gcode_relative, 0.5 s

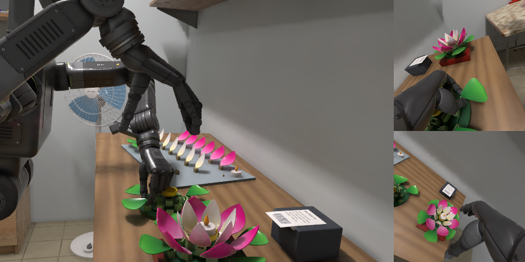R 329 -462 302, 0 0 -100, 100 0 0, 96, tips 15 -12 123, 21 106 124, 4 106 125, -13 107 122, -28 104 102. L 354 -173 45, -17 -18 -97, -42 90 -9, 2, tips 16 -35 124, 16 -58 126, 7 -45 65, -10 -42 57, -22 -42 52. Base. Camera 233 -1069 425, 26 94 -21, 97 -25 6

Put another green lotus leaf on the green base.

T2 G91 G1 X2.6 Y1.1 Z-4.9 A0.0 B0.0 C0.0 S0.0
